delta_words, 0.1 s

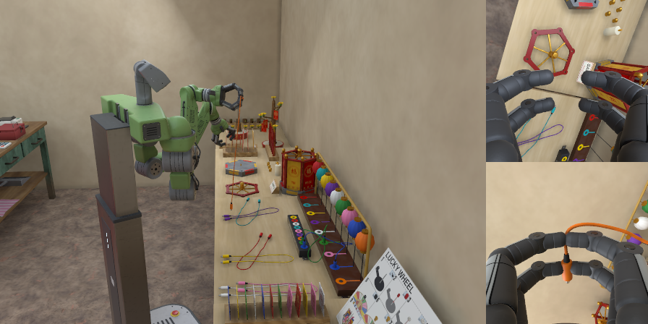R -1 397 1913, 97 1 -24, -10 92 -37, 0, tips 19 -7 130, 18 6 130, -18 10 128, -18 -11 128. L -93 721 2294, 34 86 39, 80 -48 36, 28, tips 18 22 131, 18 -22 131, -18 -22 131, -18 22 131. Base. Camera 1019, 0 34 94, 100 0 0

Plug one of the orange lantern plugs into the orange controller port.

R right 1 up 29 away 2 tipright 1t500522480i500467468m500470474r500531474 L right 0 tipaway 0 open 1t500500500i500500500m500500500r500500500 B500500500
